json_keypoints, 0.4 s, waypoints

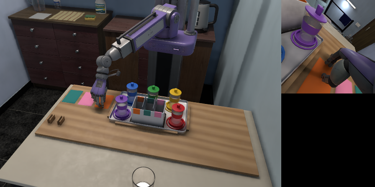R 630 -208 867, 0 0 -100, 100 9 0, 30, tips 15 25 122, 24 70 123, 6 70 123, -9 32 78, -18 32 70. Base. Camera 1499 256 1662, -77 -22 -60, -29 96 2
{"arm": {"points": [630.2, -208.0, 986.9, 605.7, -210.2, 866.9, 655.1, -205.8, 867.0], "thumb": [15.2, 25.4, 121.6], "index": [24.2, 70.4, 123.2], "middle": [6.1, 69.7, 122.6], "ring": [-8.7, 31.6, 78.2], "little": [-17.9, 31.9, 69.8]}, "base": [0.0, 0.0, 0.000]}

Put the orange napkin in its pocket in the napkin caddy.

{"arm": {"points": [630.1, -207.8, 984.0, 609.5, -209.7, 864.0, 651.0, -205.9, 864.0], "thumb": [15.2, 30.8, 122.0], "index": [23.4, 67.9, 123.1], "middle": [6.1, 65.7, 122.6], "ring": [-8.7, 31.4, 77.5], "little": [-17.5, 32.7, 69.6]}, "base": [-0.1, 0.0, 0.000]}
